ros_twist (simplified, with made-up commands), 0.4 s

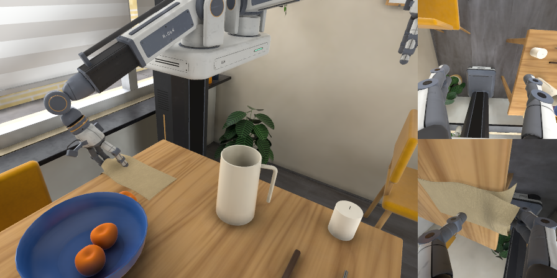R 16 -567 742, 38 34 -86, -91 0 -41, 72, tips 0 -46 145, 12 43 146, -12 43 147. L 666 -80 1104, 0 0 -100, 0 -100 0, 126, tips 0 75 145, 12 -74 147, -12 -74 147. Camera 646 -978 1243, -48 72 -50, 82 57 3

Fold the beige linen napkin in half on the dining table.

right_twist: {linear: {x: 0.005, y: 0.013, z: 0.000}, angular: {x: 0.00, y: 0.00, z: 0.00}}
right_gripper: {position: 0.072}
right_thumb: {thumb_x: 0.000, thumb_y: 0.002, thumb_z: 0.000}
right_index: {index_x: 0.000, index_y: 0.005, index_z: 0.000}
right_middle: {middle_x: 0.000, middle_y: 0.002, middle_z: 0.000}
left_twist: {linear: {x: 0.000, y: 0.000, z: 0.000}, angular: {x: 0.00, y: 0.00, z: 0.00}}
left_gripper: {position: 0.126}
left_thumb: {thumb_x: 0.000, thumb_y: 0.000, thumb_z: 0.000}
left_index: {index_x: 0.000, index_y: 0.000, index_z: 0.000}
left_middle: {middle_x: 0.000, middle_y: 0.000, middle_z: 0.000}
